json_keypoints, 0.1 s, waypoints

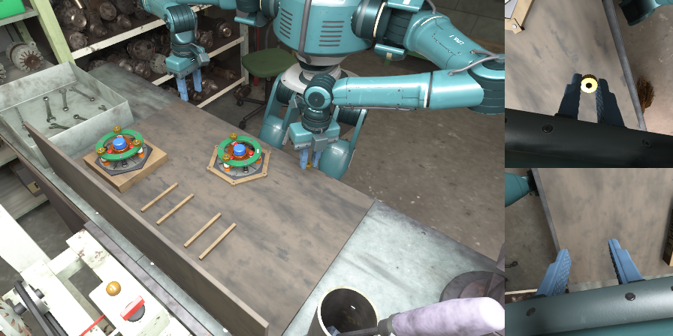R 321 -267 138, 0 -1 -100, 100 -4 0, 50. L 354 134 73, 1 1 -100, -72 69 0, 20. Base. Camera 932 313 650, -60 -36 -71, -52 86 0
{"right": {"points": [321.6, -266.1, 257.9, 286.6, -265.3, 137.9, 356.3, -268.4, 137.9]}, "left": {"points": [352.7, 132.8, 193.3, 339.3, 147.3, 73.3, 367.9, 119.8, 73.3]}, "base": [0.0, 0.0, 0.000]}

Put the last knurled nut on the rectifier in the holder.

{"right": {"points": [321.9, -266.8, 257.9, 286.9, -265.2, 137.9, 356.5, -268.4, 137.9]}, "left": {"points": [358.7, 85.1, 207.5, 351.5, 91.4, 87.4, 367.8, 79.8, 87.5]}, "base": [-0.1, 0.0, 0.000]}
